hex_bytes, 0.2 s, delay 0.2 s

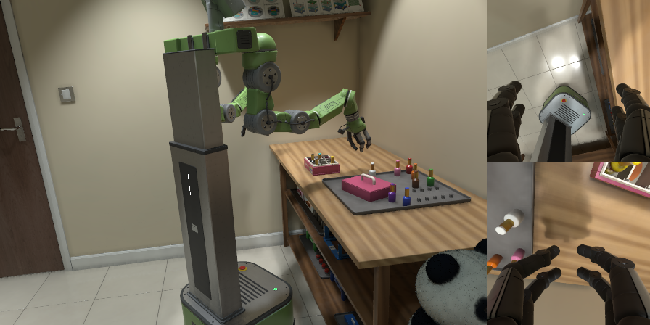R 523 456 1719, 30 94 13, -38 -1 93, 23, tips 18 -20 147, 18 19 146, -18 19 146, -18 -19 146. L 33 435 2116, 0 100 0, 97 0 -23, 126, tips 18 74 147, 18 -74 147, -18 -74 147, -18 74 147. Base. Camera 581, -2 27 96, 100 8 0

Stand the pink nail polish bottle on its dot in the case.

6C66128767FF7FC7EED1F800800800800800800800800800800800800800800800800800800000800800800800800800800800800800800800800800800
